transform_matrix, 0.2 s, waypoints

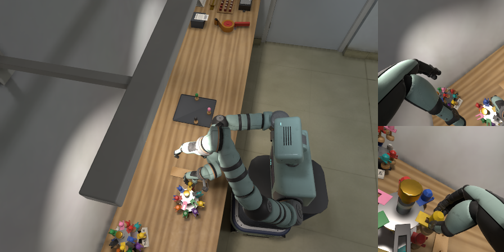R 514 101 225, 9 24 -97, 95 -31 1, 15, tips 13 25 104, 18 53 106, 4 53 105. L 486 114 641, 0 0 -100, -100 0 0, 81, tips 13 10 103, 18 -89 104, 3 -90 105. Base. Camera 405 470 1498, 11 -49 -87, -99 -11 -6
right matrix: 0.300 0.950 0.088 0.514 0.918 -0.313 0.244 0.101 0.259 0.008 -0.966 0.225; gripper: 0.015; thumb: 0.013 0.025 0.104; index: 0.018 0.053 0.106; middle: 0.004 0.053 0.105
left matrix: 0.000 -1.000 0.001 0.486 -1.000 0.000 0.000 0.114 0.000 -0.001 -1.000 0.641; gripper: 0.081; thumb: 0.013 0.010 0.103; index: 0.018 -0.089 0.104; middle: 0.003 -0.090 0.105
base: 0.000 0.000 0.000

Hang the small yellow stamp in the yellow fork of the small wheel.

right matrix: 0.219 0.973 0.067 0.520 0.939 -0.229 0.258 0.106 0.266 0.007 -0.964 0.224; gripper: 0.001; thumb: 0.014 0.037 0.102; index: 0.017 0.045 0.103; middle: 0.003 0.050 0.104
left matrix: 0.000 -1.000 0.001 0.487 -1.000 0.000 -0.001 0.113 0.001 -0.001 -1.000 0.641
